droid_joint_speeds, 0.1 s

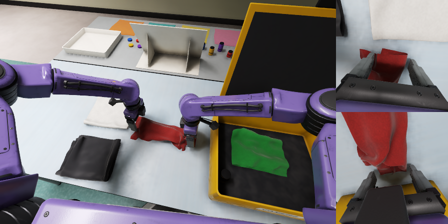R joints 97 23 65 102 -62 -91 24, 436 -73 34, -2 -16 -99, 99 -15 0, 85. L joints 113 35 42 102 -58 -64 -31, 490 189 33, 0 0 -100, 98 -21 0, 84. Torso joints 677. Base. Head 6 54. Camera 123 7 643, 58 6 -81, 10 -100 0

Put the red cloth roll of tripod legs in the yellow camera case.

[-0.05, -0.03, -0.03, -0.04, -0.06, 0.05, -0.01, 0.10, -0.09, 0.00, 0.03, -0.02, -0.07, 0.02, 0.03, 0.11, 0.004, 0.000, 0.000, 0.00, 0.00, 0.00]
